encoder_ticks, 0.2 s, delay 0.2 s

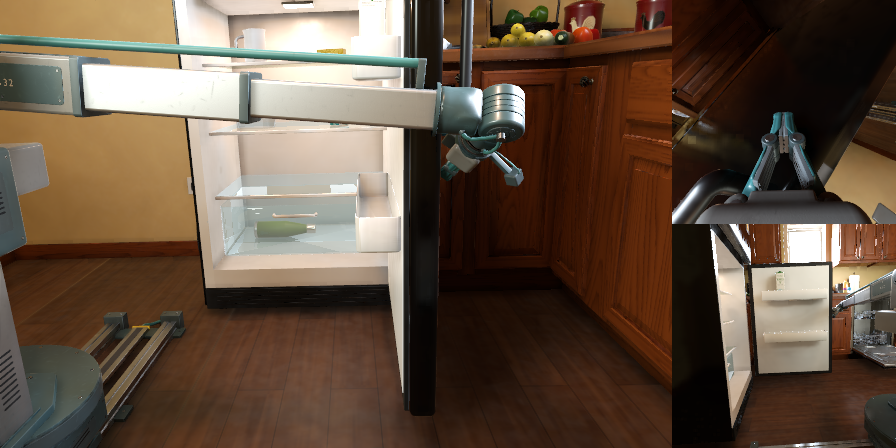R joints 95 85 255 272 55 -103 -151, 156 -932 639, 82 21 -53, -54 57 -61, 0. Torso joints 362. Base. Camera -852 -754 812, 96 4 -26, 4 -100 -3
3126,3010,255,272,2678,874,327,0,362,0,0,2048

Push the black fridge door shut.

3126,3002,217,234,2677,861,317,0,362,0,0,2048
